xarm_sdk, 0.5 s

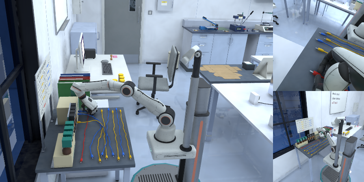R 653 -332 3, 22 -25 -94, -97 4 -24, 0, tips 25 53 154, 26 81 156, 9 62 103, -14 57 92, -30 56 83. Base. Camera 560 1735 1109, -14 -91 -40, -99 13 4
arm.set_servo_cartesian([653.0, -332.3, 3.0, -165.9, -13.7, -95.7])
arm.set_gripper_position(0)
arm.move_thumb(24.7, 52.7, 153.9)
arm.move_index(26.2, 80.9, 155.9)
arm.move_middle(9.2, 62.2, 102.7)
arm.move_ring(-13.8, 57.3, 91.6)
arm.move_little(-30.3, 55.6, 82.5)
base.move(0.0, 0.0, 0.0)

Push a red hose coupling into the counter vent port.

arm.set_servo_cartesian([634.5, -331.6, 80.2, -167.6, -13.6, -80.2])
arm.move_thumb(25.3, 58.8, 151.3)
arm.move_index(26.8, 74.7, 153.4)
arm.move_middle(9.3, 62.3, 97.4)
arm.move_ring(-13.8, 58.3, 87.0)
arm.move_little(-29.4, 57.0, 79.2)
base.move(0.2, 0.0, 0.0)
